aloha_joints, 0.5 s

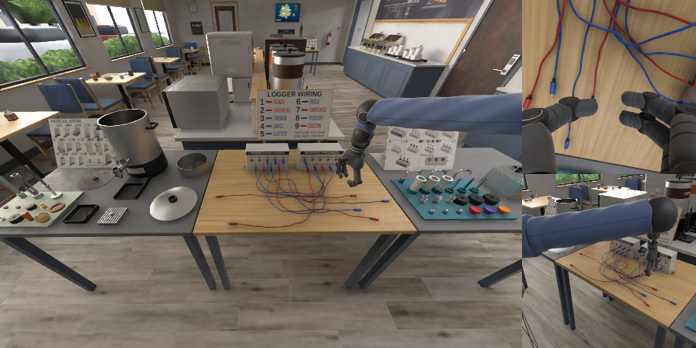R joints 105 47 -120 89 -72 8 118, 832 -434 92, 2 -4 -100, 97 22 2, 30, tips 0 -27 159, 15 26 160, -15 26 160. Torso joints 684. Base. Camera 143 -7 710, 77 0 -64, 0 -100 0
[1.838, 0.827, -2.089, 1.561, -1.258, 0.131, 2.060, 0.20, 0.000, -0.027, 0.159, 0.015, 0.026, 0.160, -0.015, 0.026, 0.160, 0.684, 0.000, 0.000, 0.000]

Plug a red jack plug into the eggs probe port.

[1.766, 0.895, -2.082, 1.565, -1.225, 0.084, 2.220, 0.20, 0.000, -0.026, 0.159, 0.015, 0.025, 0.160, -0.015, 0.025, 0.160, 0.684, 0.000, 0.000, 0.000]
